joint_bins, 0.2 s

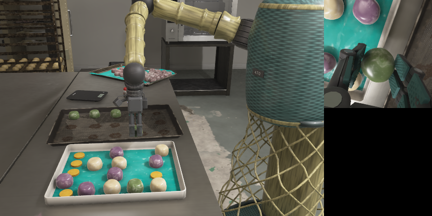R joints 112 40 49 114 95 59 -93, 662 -170 98, 1 1 -100, -34 -94 -1, 52. Torso joints 689. Base. Camera 1046 842 614, -41 -83 -37, -90 44 1

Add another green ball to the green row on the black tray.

135 146 120 138 123 129 121 111 128 128 128 128
